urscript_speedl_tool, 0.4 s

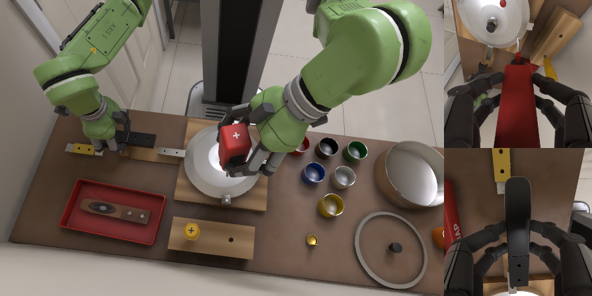R -239 623 281, 0 100 5, 10 -5 99, 27, tips 18 -21 146, 18 22 146, -18 21 146, -18 -21 146. L 41 421 165, -48 87 -12, 23 0 -97, 35, tips 18 25 146, 18 -26 146, -18 -26 146, -18 25 146. Base. Camera 695, 4 93 38, 100 -4 0

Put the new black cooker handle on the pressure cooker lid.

speedl(in_tool([-0.081, -0.033, 0.003, 0.02, 0.00, 0.05]), a=5) # right
rq_move(231) # right
set_thumb([0.000, 0.000, 0.000]) # right
set_index([0.000, 0.000, 0.000]) # right
set_middle([0.000, 0.000, 0.000]) # right
set_ring([0.000, 0.000, 0.000]) # right
speedl(in_tool([0.001, 0.001, 0.000, 0.00, 0.00, 0.00]), a=5) # left
rq_move(213) # left
set_thumb([0.000, 0.000, 0.000]) # left
set_index([0.000, 0.000, 0.000]) # left
set_middle([0.000, 0.000, 0.000]) # left
set_ring([0.000, 0.000, 0.000]) # left
set_base([0.000, 0.000, 0.000])
